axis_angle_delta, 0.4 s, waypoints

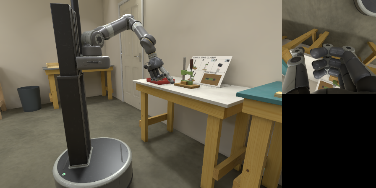R 499 -139 860, 31 -12 -94, -45 86 -25, 44, tips 0 -93 176, 30 -25 119, 0 -25 119, -30 -25 119. Base. Camera 180 -1113 1043, 17 95 -25, 98 -18 -1

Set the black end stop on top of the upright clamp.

position: 0.0 0.0 -10.0; gripper: 4.4; thumb: 0.0 0.1 0.0; index: 0.0 0.0 0.0; middle: 0.0 0.0 0.1; ring: 0.0 0.0 0.0
base: 0.0 0.0 0.0
